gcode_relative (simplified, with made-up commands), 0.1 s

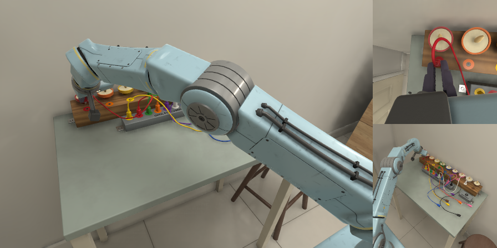R 762 411 888, 61 17 -77, 26 -96 0, 11. Base. Camera 91 419 1244, 71 -38 -60, -45 -89 2

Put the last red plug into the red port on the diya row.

G91 G1 X1.1 Y0.5 Z-4.7 A0.0 B0.0 C0.0 S0.0
